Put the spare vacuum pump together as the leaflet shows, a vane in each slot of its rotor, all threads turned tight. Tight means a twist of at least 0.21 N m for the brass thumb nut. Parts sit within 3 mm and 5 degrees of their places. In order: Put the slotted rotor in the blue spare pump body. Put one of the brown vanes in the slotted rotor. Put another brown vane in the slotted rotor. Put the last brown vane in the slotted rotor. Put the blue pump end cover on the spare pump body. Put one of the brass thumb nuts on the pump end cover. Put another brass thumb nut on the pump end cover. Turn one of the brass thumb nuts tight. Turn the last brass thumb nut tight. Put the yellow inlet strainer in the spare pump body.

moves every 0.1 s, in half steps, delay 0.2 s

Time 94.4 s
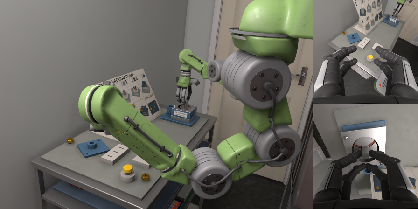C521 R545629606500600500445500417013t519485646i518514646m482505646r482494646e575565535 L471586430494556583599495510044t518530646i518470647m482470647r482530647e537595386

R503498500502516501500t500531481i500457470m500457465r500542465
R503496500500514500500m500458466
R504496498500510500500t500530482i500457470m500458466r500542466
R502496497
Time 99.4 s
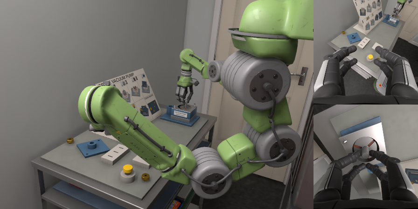C521 R545629606499600500430500428016t519483646i518516647m482508647r482492647e575566535 L471586430494556583599495510044t518530646i518470647m482470647r482530647e537595386

R500496497500498500500t500491501i500508500m500514501
Rt500496501i500504501
Rt500502500m500505500
Rt500504500i500499500m500501500
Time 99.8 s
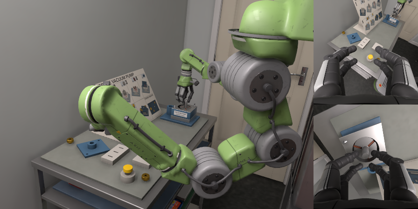C521 R545628606500600500431499428032t519475646i518523646m482520647r482481646e575567535 L471586430494556583599495510044t518530646i518470647m482470647r482530647e537595386

hold
hold
hold
hold
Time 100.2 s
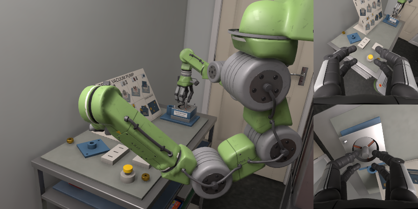C521 R545628606500600500431499428028t519478646i518522646m482522647r482478647e575567535 L471586430494556583599495510044t518530646i518470647m482470647r482530647e537595386

hold
R501500498
R501502498
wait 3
Rt500504500i500496500m500495500r500504500
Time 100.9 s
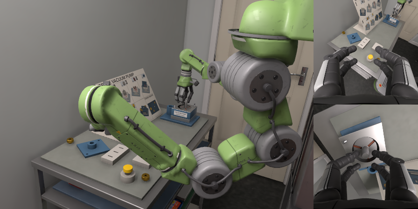C521 R545629607500600500431499428028t519478646i518522646m482522647r482478647e575567535 L471586430494556583599495510044t518530646i518470647m482470647r482530647e537595386

Ri500495500r500505500
Rt500505500m500495500r500505500
Rt500504500i500495500m500495500r500505500
Rt500504500i500495500m500495500r500505500
Rt499500500m500495500r500505500
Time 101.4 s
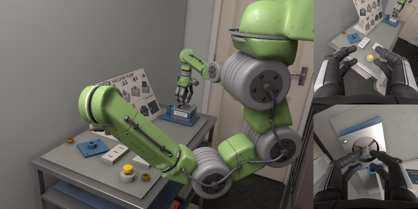C521 R545629606500600500431499428018t519483646i518517646m482517647r482483647e575567535 L471586430494556583599495510044t518530646i518470647m482470647r482530647e537595386

Rt500499500i500498500m500495500r500505500
Ri500500499m500495500r500505500
Rm500495500r500505500
Rm500494500r500505500
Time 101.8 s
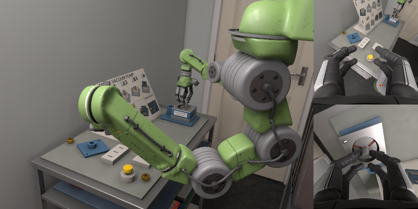C521 R545629606500600500431499428017t519483647i518515647m482511647r482489647e575567535 L471586430494556583599495510044t518530646i518470647m482470647r482530647e537595386

Rm500494500r500505500
Rt500506498i500493498m500492497r500508497
R502498497500498500500t500519491i500475488m500476485r500525485
R501498496500496500500t500530484i500461476m500462471r500538471
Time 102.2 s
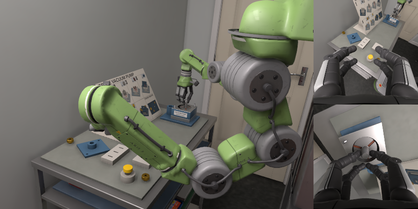C521 R545629606500600500431499428016t519483647i518516646m482506647r482493647e575567535 L471586430494556583599495510044t518530646i518470647m482470647r482530647e537595386

R501496496500492500500t500531482i500458471m500460467r500541467
R501496496500488500500r500540468
R499496494500486500500
R499496494501486498500
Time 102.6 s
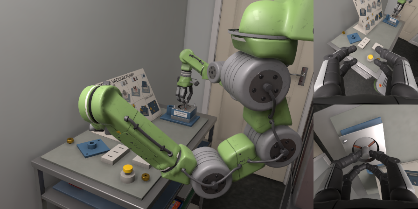C521 R545629606500600499435499424011t519487645i518513645m482504645r482495645e575567535 L471586430494556583599495510044t518530646i518470647m482470647r482530647e537595386

R501496496500490500500
R501496496500494500500
hold
hold
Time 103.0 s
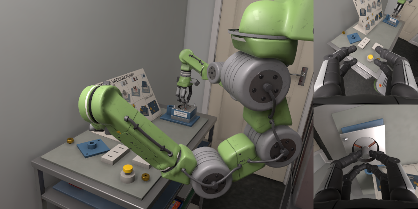C521 R545629606500600499440499420011t520487645i518513645m482504645r482495645e575568535 L471586430494556583599495510044t518530646i518470647m482470647r482530647e537595386

hold
R501496496500498500500
hold
hold
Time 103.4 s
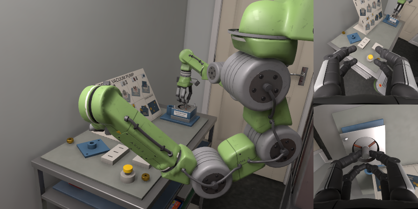C521 R545629606500600500441500419011t519486645i518513645m482504645r482495645e575568535 L471586430494556583599495510044t518530646i518470647m482470647r482530647e537595386

hold
hold
hold
Rt499516493i500477489m500478487r500523487
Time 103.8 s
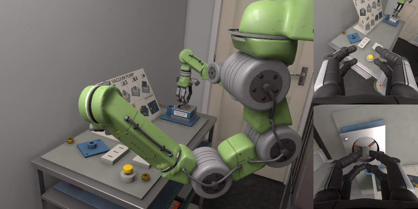C521 R545629606500600500441500419011t519486645i518513645m482504645r482495645e575568535 L471586430494556583599495510044t518530646i518470647m482470647r482530647e537595386

Rt501500500i500499500m500499500r500501500
Rt500499500i500501500m500501500r500499500
Rt500499500i500501500m500501500r500499500
Rt500499499i500501499m500501499r500499499
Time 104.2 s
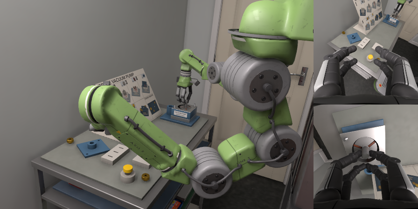C521 R545629606500600500441500419015t520484646i518515646m482506646r482493646e575568535 L471586430494556583599495510044t518530646i518470647m482470647r482530647e537595386

Rt500498499i500502499m500502499r500498499
Rt500492500i500508500m500511500r500488500
Rt499492501i500508501m500514501r500487501
Rt499495501i500506501
Rt499500501i500501501r500494501
Rt500502500m500503500
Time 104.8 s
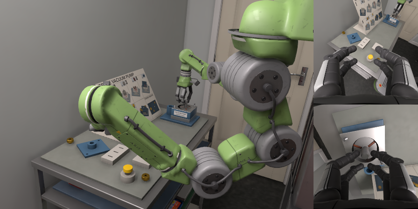C521 R545629606500600499441500419031t519476646i518523646m482518646r482481646e575568535 L471586430494556583599495510044t518530646i518470647m482470647r482530647e537595386

Rm500502500r500498500
hold
hold
R501482498e500506500 L486504475494496495500
R501468498 L468508452485492487500
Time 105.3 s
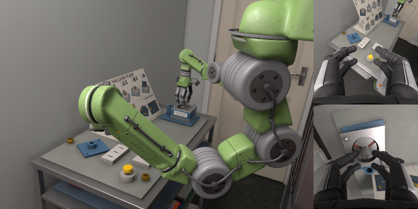C521 R545629606500600499441500419028t519478646i518522646m482522647r482478647e575568535 L471586430494556583599495510044t518530646i518470647m482470647r482530647e537595386

R501456498 L449520428477486481500
R500454493 L437532414472482477500
R495452479502502501500t500504499i500494498m500494498r500506498 L434542404468478476500
R490458460500506500500t500501500i500499500m500499500r500501500 L437548400466474475500
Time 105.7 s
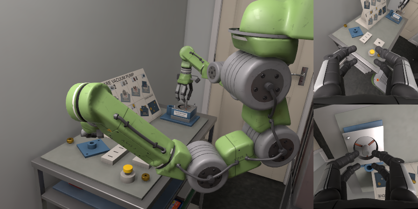C521 R545621606500600500441500419028t519478646i518522646m482522647r482478646e575565535 L461590417495568574597485520044t518530646i518470647m482470647r482530647e530585383

R481470431500508500500t500505499i500493498m500493498r500507498 L445554395467472478500
R474482407500510500500t500499501i500502501m500502501r500498501 L449558393465472480500
R469494390498510499500 L456564394464472481500
R467500386498510499500 L461566394463470483500e461500482
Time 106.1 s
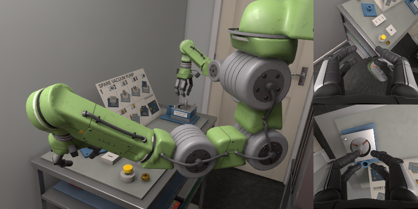C521 R542615596500600501438500422021t519481646i518518645m482518645r482482645e576565525 L450600399497582558589476539044t518530646i518470647m482470647r482530647e521576379

R467508386497512500500e505526425 L468568395463468486500e472498484
R467510389497512500500 L474570394464468488500e478502486
R471512397497510500500 L480572396463468490500e479518485
R473506408497510500500 L481570397463468493500
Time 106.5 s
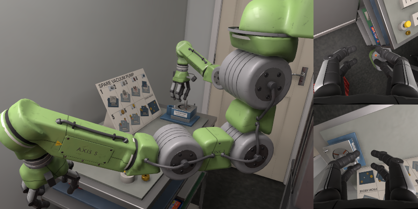C521 R535616573500600501432501427025t519479647i518521646m482521647r482479646e577570508 L442615376499593536575477562044t518530646i518470647m482470647r482530647e514575375

R480506426497508500500 L483568401465468494500
R486502445498506499500 L485560409467470498500
R492502470 L486548428471478499500
L487534446478484499500
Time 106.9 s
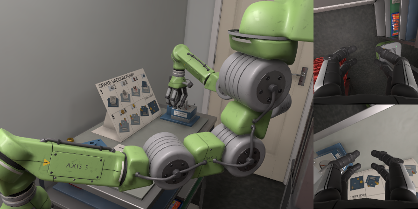C521 R529617554500600501427501432026t519479647i518521646m482521647r482479646e579575499 L438631352500599510556492583044t518530646i518470647m482470647r482530647e509581372

L491516471487490501500
hold
hold
hold
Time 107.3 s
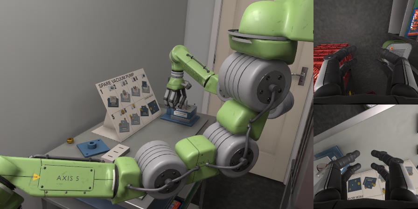C521 R528617553500600501427501432026t519479647i518521646m482521647r482479646e579575498 L436636345501600501549499587044t518530646i518470647m482470647r482530647e507583371

L503500500
hold
R502500501
R503502502
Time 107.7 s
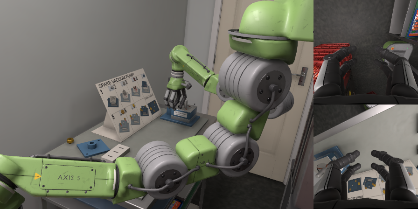C521 R528617553500600500427500432026t519479647i518521646m482521647r482479646e579575498 L436636345500600500549500587044t518530646i518470647m482470647r482530647e507583371

hold
hold
hold
B500499497
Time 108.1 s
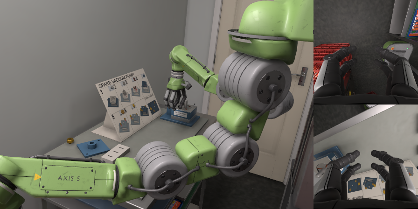C521 R528617553500600500427500432026t519479647i518521646m482521647r482479646e579575499 L436636345500600500549500587044t518530646i518470647m482470647r482530647e507583371

B502497490
B503495478
L502496504 B505492466
B507489455
L504496505499500502500 B508486445
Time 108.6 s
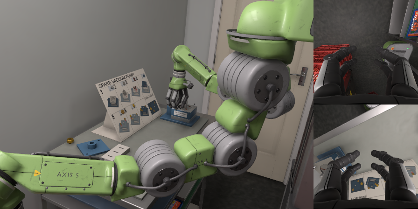C521 R534617557500600501424501435026t519479647i518521646m482521647r482479646e583575502 L432636353500600500553499585044t518530646i518470647m482470647r482530647e504583378

B509484437
B510482430
B511481425
B510480421
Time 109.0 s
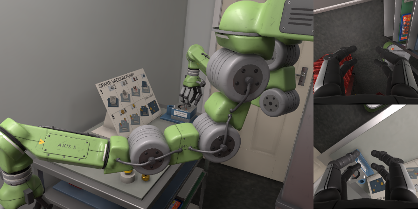C521 R557617573500600500414500449026t519479647i518521646m482521647r482479646e597575510 L423636388500600500566500575044t518530646i518470647m482470647r482530647e498584403

B510480419
B511480419
B511480421
B510481425
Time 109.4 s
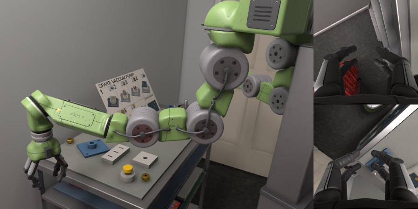C521 R593617587500600500405500470026t519479647i518521646m482521647r482479646e618575516 L420636438500600500582500558044t518530646i518470647m482470647r482530647e496584435

B510483430
B509485438
B508487447
B506489456
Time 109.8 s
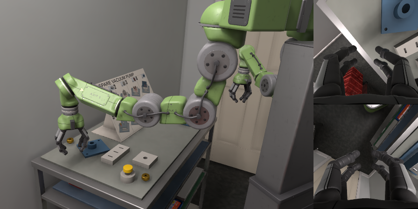C521 R628617593500600500400500491026t519479647i518521646m482521647r482479646e636575518 L427636485500600500592500539044t518530646i518470647m482470647r482530647e501584464

B505492467
B503495479
B501498491
hold
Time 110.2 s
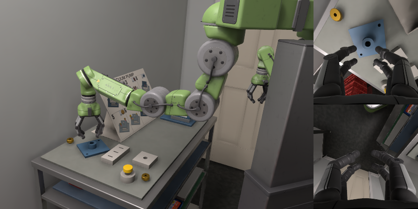C521 R648617593500600500400500503026t519479647i518521646m482521647r482479646e646575518 L436636509500600500596500528044t518530646i518470647m482470647r482530647e505584477

hold
hold
hold
hold
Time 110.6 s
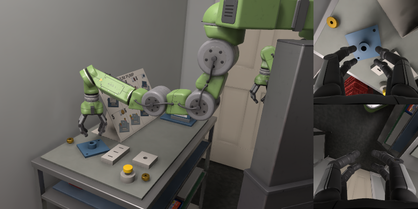C521 R649617592500600500400500504026t519479647i518521646m482521647r482479646e646575518 L436636510500600500596500527044t518530646i518470647m482470647r482530647e505584478

hold
hold
hold
hold
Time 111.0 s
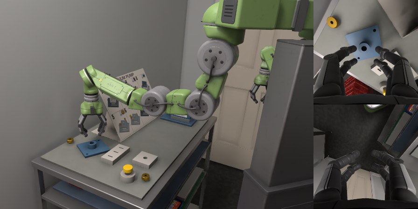C521 R649617593500600500400500504026t519479647i518521646m482521647r482479646e646575518 L436636510500600500596500527044t518530646i518470647m482470647r482530647e505584478

L495506494e496490499
L491514491
L493522492
L500526497
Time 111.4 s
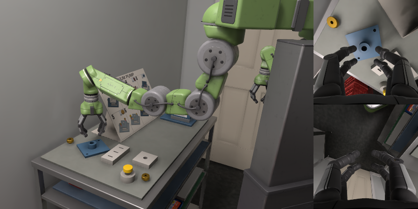C521 R649617592500600500400500504026t519479647i518521646m482521647r482479646e646574518 L435637510500600500596500527044t518530646i518470647m482470647r482530647e505582477

L501514498
L503504500500500500500
L501496498
hold
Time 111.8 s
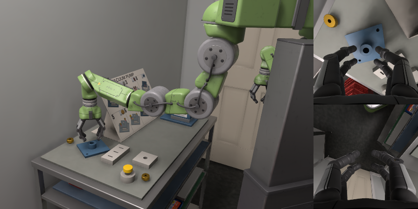C521 R649617592500600500400500504026t519479647i518521646m482521647r482479646e646575518 L435641509500600500596500527044t518530646i518470647m482470647r482530647e505584477

hold
hold
L503498500
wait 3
L504512498
L506526499
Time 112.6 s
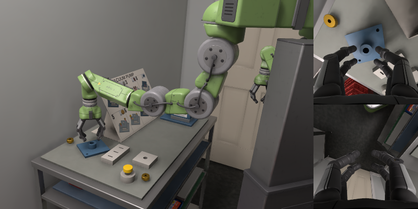C521 R649617592500600500400500504026t519479647i518521646m482521647r482479646e646575518 L435641509500600500596500527044t518530646i518470647m482470647r482530647e505584477

L503532500
L501530498t500498500i500503500m500503500r500497500
L501528498t500495500i500505500m500505500r500495500
L504524498
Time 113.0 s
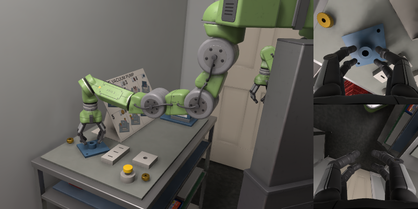C521 R649617592500600500400500504026t519479647i518521646m482521647r482479646e646575518 L435647509500600500596500527043t518530646i518471647m482471647r482529647e505586477

L503512500t500495500i500505500m500505500r500495500
Lt500495500i500505500m500505500r500495500
Li500505500m500505500r500495500
Lt500496500i500505500m500505500r500495500
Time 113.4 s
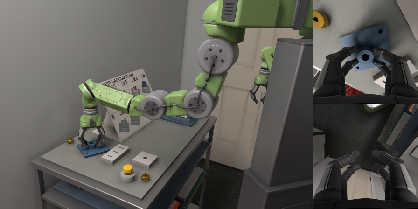C521 R649617592500600500400500504026t519479647i518521646m482521647r482479646e646575518 L435651509500600500596500527031t518523646i518477647m482477647r482523647e505587477

Lt500496500i500505500m500505500r500495500
Lt500496500i500505500m500505500r500495500
Lt500496500i500505500m500505500r500495500
Lt500496500i500501500m500499500r500499500
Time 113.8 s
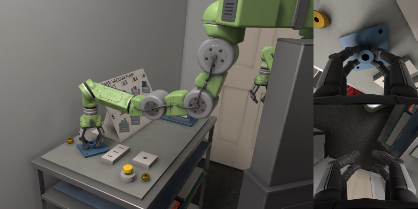C521 R649617592500600500400500504026t519479647i518521646m482521647r482479646e646575518 L435650509500600500596500527020t518518646i518482647m482482647r482518647e505587477

Lt500497499i500505498m500505498r500495498
Lt500492496i500514494m500514494r500486494
Lt500490496i500518493m500519493r500483493
L501490498m500517494
L504480498502502501500i500515494m500515494r500485494
L512460494502518501500t500490496i500515494m500515494r500484494
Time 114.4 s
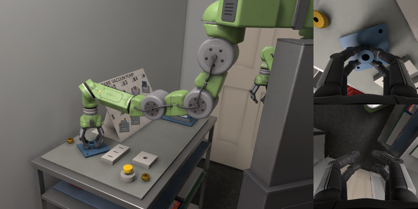C521 R649617592500600500400500504026t519479647i518521646m482521647r482479646e646575518 L435651509500600500596500527015t519516646i518485646m482484646r482515646e505587477

L524442491502536501500t499488495i500517493m500517493r500482493
L549424484502556501500t499486494i500520491m500519491r500479491e538500486
L571416480502570501500i500521491m500520491e554506480
L588420485502578501500
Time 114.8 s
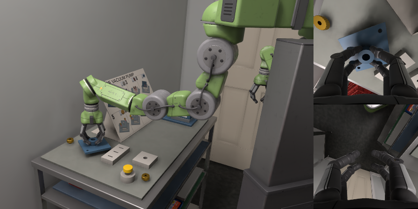C521 R649617592501600500400501504026t519479647i518521646m482521647r482479646e646574518 L438642508499600501599500510015t519516646i518485646m482485646r482515646e510587475

L598428495502582501500
L603434508500582503500
L602440523499584502500
L600450539499584502500
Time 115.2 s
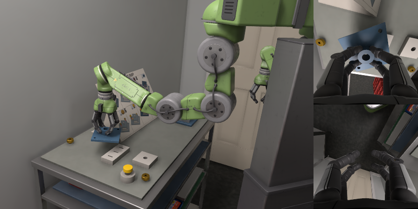C521 R649617592500600500400500504026t519479647i518521646m482521647r482479646e646574518 L456627506498600503590503456014t519515646i518485646m482485646r482515646e525587470

Re499502502 L600456553500584500500e548472495
Re499504502 L595464567500584500500e536476504
L589470578499584502500e522486514
L585480584499584502500e512494524
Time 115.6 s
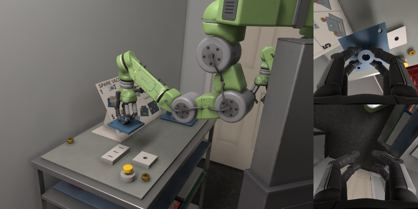C521 R649617592500600500400500503026t519479647i518521646m482521647r482479646e646574518 L477617515497600504549505413014t519515646i518485646m482485646r482515646e536583469

L581482589499586502500e508494530
L578486589499586502500e504494538
L577488591500586503500e504494545
L576490593500586503500e504494552
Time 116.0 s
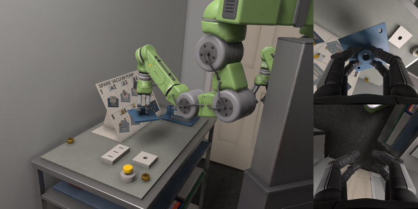C521 R649617592500600500400500503026t519479647i518521646m482521647r482479646e646575518 L494614533497600504490504401014t519515646i518485646m482485646r482515646e538582475

L576492593498586503500e505488558
L573492593498586503500e506482564
L575494594499586502500e509478566
Re500502503 L575494594499586502500e512470565
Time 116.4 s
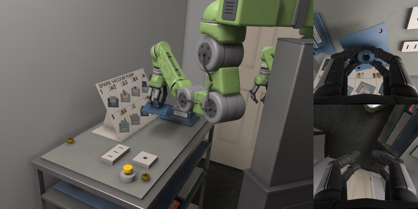C521 R649617593500600500400500504026t519479647i518521646m482521647r482479646e646575518 L510613553497600503434501425014t519515646i518485646m482485646r482515646e539580487

Re500494500 L574494592499586502500
L574494592499588502500
L574496592500588500500
L573494593500588500500
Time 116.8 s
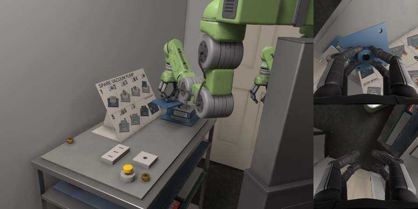C521 R649617593500600500400500504026t519479647i518521646m482521647r482479646e646574517 L525612573498600502403499478014t519515646i518485646m482485646r482515646e542576502

Re500502503 L573494590498586499500e524464582
L567494584500580500500t499485493r501479490e526458573
L558496572500572500500
L544504555501556498500
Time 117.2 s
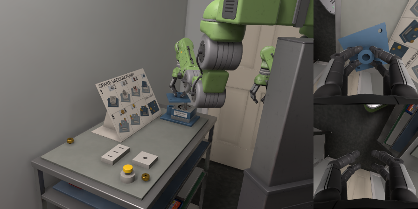C521 R649617593500600500400500504026t519479647i518521646m482521647r482479646e646575517 L540612592500600500408500539014t519515646i518485646m482485646r482515646e547569519

L529506538503540500500
L513516517503522500500
L502518504
L498514496
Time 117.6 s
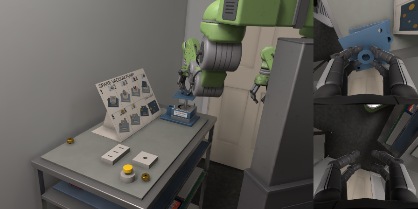C521 R649618593500600500400500503026t519479647i518521646m482521647r482479646e646575517 L549614603500600499429500570014t519515646i518485646m482485646r482515646e550567527

hold
hold
L498494499
hold
